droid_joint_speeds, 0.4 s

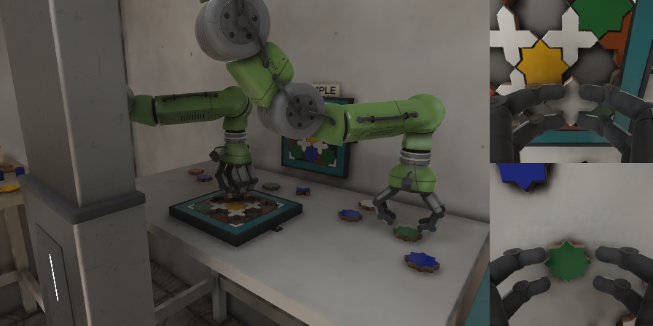R joints 28 -1 28 65 143 113 15, 443 -389 30, 0 1 -100, -18 98 1, 48, tips 18 -32 131, 18 32 131, -18 31 131, -18 -31 131. L joints -36 -34 45 82 38 -115 -16, 311 30 45, 0 1 -100, 1 100 1, 12, tips 18 14 130, 18 -14 130, -18 -14 130, -18 14 130. Torso joints 844. Base. Camera -309 -590 362, 70 66 -25, 68 -73 -1

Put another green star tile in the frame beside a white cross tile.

[0.01, 0.03, -0.02, -0.03, 0.02, -0.03, 0.01, 0.62, 0.000, 0.000, 0.000, 0.000, 0.000, 0.000, 0.000, 0.000, 0.000, 0.000, 0.000, 0.000, -0.03, 0.00, 0.00, -0.01, 0.00, 0.01, 0.02, 1.00, 0.000, 0.000, 0.000, 0.000, 0.000, 0.000, 0.000, 0.000, 0.000, 0.000, 0.000, 0.000, 0.000, 0.000, 0.000, 0.000]
